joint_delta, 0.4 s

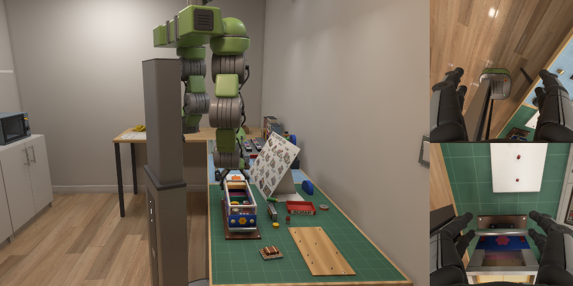R joints -57 -30 38 90 140 119 -142, 236 46 874, 1 2 -100, 93 -37 0, 98, tips 19 -57 146, 18 57 147, -18 58 147, -18 -58 146. L joints 92 -22 57 81 69 -159 158, 68 549 1005, 0 -1 -100, 100 1 0, 126, tips 18 74 147, 18 -74 147, -18 -74 147, -18 74 147. Torso joints 841. Base. Camera -375 -1106 1407, 39 89 -24, 92 -40 0

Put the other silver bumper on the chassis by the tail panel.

R501507482494520467514501t500500500i500500500m500492501r500508501 B500500500
